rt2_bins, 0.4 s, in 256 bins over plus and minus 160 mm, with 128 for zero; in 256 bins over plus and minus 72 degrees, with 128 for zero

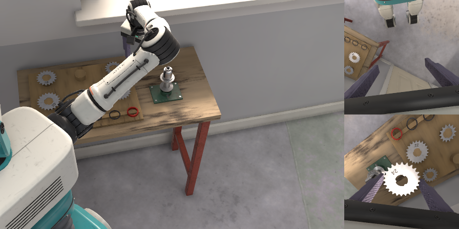R 185 -691 184, 3 -8 -100, 98 19 1, 98. L 371 -37 394, 0 0 -100, 0 100 0, 128. Camera -546 210 1403, 32 -51 -80, -79 -61 7

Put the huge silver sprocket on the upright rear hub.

0 69 89 126 128 128 123 84 128 128 128 128 128 128 0
